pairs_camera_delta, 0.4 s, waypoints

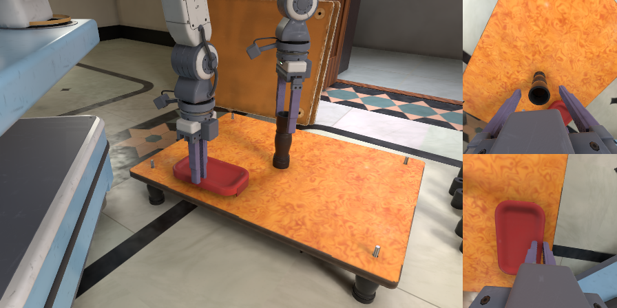R -69 45 691, -2 87 49, -52 41 -75, 11. L 122 -79 738, -1 87 49, 16 48 -86, 80. Camera 515, 1 -87 -49

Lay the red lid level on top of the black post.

R: position x=+1 y=-85 z=-47 grip=-3 | L: position x=-18 y=-67 z=-23
